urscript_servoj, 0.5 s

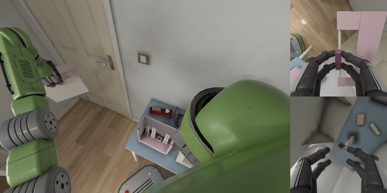R joints 87 16 44 42 95 152 53, 26 -666 229, -35 20 -92, 80 -45 -40, 42, tips 19 -29 147, 18 29 146, -18 29 146, -18 -29 146. L joints -8 53 40 29 130 133 -48, 724 102 468, 27 -3 -96, 95 -12 27, 8, tips 18 10 146, 18 -14 146, -18 -13 146, -18 12 146. Torso joints 776. Base. Head -34 52. Camera 96 -45 896, 51 -34 -79, -56 -83 0
servoj([1.5104, 0.2829, 0.7751, 0.7336, 1.6586, 2.6499, 0.9188]) # right
rq_move(170) # right
set_thumb([0.019, -0.029, 0.147]) # right
set_index([0.018, 0.029, 0.146]) # right
set_middle([-0.018, 0.029, 0.146]) # right
set_ring([-0.018, -0.029, 0.146]) # right
servoj([-0.1475, 0.9200, 0.6947, 0.5024, 2.2726, 2.3260, -0.8399]) # left
rq_move(238) # left
set_thumb([0.018, 0.010, 0.146]) # left
set_index([0.018, -0.014, 0.146]) # left
set_middle([-0.018, -0.013, 0.146]) # left
set_ring([-0.018, 0.012, 0.146]) # left
set_torso([0.776])
set_base([0.000, 0.000, 0.0000])
set_head([-0.5919, 0.9067])

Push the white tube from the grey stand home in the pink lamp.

servoj([1.4908, 0.2611, 0.6979, 0.8121, 1.7270, 2.5695, 0.9639]) # right
rq_move(189) # right
set_thumb([0.019, -0.024, 0.147]) # right
set_index([0.018, 0.024, 0.146]) # right
set_middle([-0.018, 0.024, 0.146]) # right
set_ring([-0.018, -0.024, 0.146]) # right
servoj([-0.1475, 0.9185, 0.6963, 0.5041, 2.2726, 2.3258, -0.8398]) # left
rq_move(255) # left
set_thumb([0.018, -0.017, 0.130]) # left
set_index([0.019, 0.021, 0.125]) # left
set_middle([-0.017, 0.020, 0.127]) # left
set_ring([-0.017, -0.018, 0.130]) # left
set_base([0.000, 0.000, 0.0003])
set_head([-0.5901, 0.9071])
